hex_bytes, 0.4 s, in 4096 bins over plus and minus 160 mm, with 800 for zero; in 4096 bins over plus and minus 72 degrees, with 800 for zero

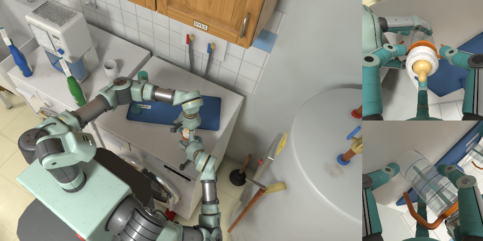R 66 1190 617, -24 67 70, -23 -74 63, 67, tips 0 -50 147, 33 17 152, -34 18 152. L 59 1106 634, 0 100 0, -95 0 31, 62, tips 0 39 146, 35 -18 146, -35 -19 147. Base. Camera 1252, 2 85 53, 100 -2 0

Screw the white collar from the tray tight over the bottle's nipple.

800800800800800800A278008008008008008008008008008008008008008008009548007D38007D880680B82B81F7FC800800800
